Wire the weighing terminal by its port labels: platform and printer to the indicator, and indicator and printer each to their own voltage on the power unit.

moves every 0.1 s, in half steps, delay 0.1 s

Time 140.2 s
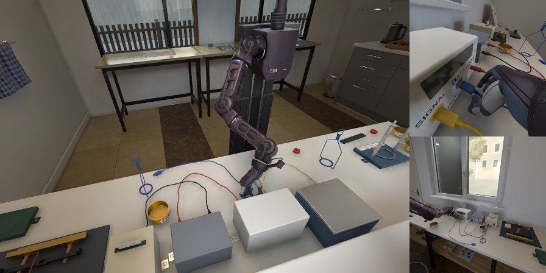C535 R540645354514586450404500473010t514523591i514555591m506537562r491533556l482533550e521593438

Rt501502500i501495500
Rt501502500i501495500
Rt500503500i500495500
Rt500503500i500495500
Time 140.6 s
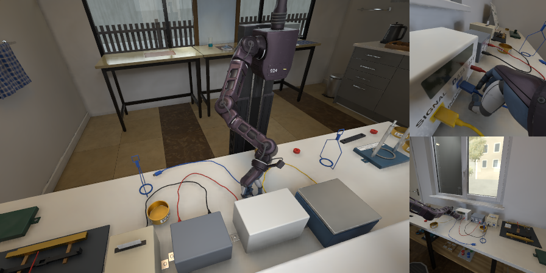C535 R540645354514586450404500473005t515526591i515549592m506537562r491533556l482533550e521593438

Rt500503500i501495500
Rt500503500i501495500
Rt500504500i500498500
Rt500504498i500496498
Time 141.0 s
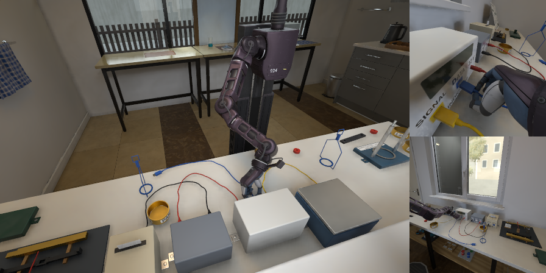C535 R540645354514586450404500473000t515528591i516545592m506537562r491533556l482533550e521593438

Rt501509495i502492494m500499498r500500498l501500498
Ri502492495m500500497
Rt501506497r500500497
R500496497i501493497m500500497l501500498
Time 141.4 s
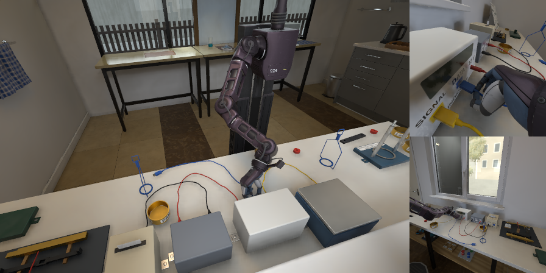C535 R540645354514586450404500473000t515530590i517544592m506537560r491533554l482533548e521593438

R502492490t500507497i499492496m500500497r500500498
R505492486t500509496i500491495r500500498l501500498
R509494484t501510495i501490494m500500497r500500498l500500498
R509496480t502511494i502489493r500500498
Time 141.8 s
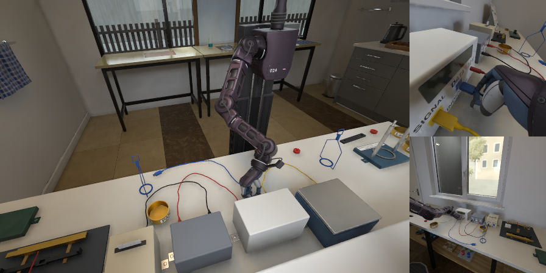C535 R539645353514586451404500473000t514530590i516544592m506537556r492533551l483533546e522592438

R512496476t502512494i502488493m500500498r500500498l500500498
R516498474t503512493i503488492m500500498r500501498l500501498
R517498475m500501498
Ri502488493r500501499
